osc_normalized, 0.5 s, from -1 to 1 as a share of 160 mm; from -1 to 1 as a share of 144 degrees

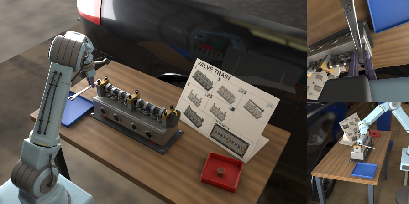R 539 205 195, 5 -11 -99, 20 97 -9, 12. Base. Camera -224 -666 1030, 63 44 -64, 57 -82 0

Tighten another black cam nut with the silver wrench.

[-0.001, 0.003, -0.027, 0.025, 0.031, -0.003, 1.00, 0.000, 0.000, 0.000]
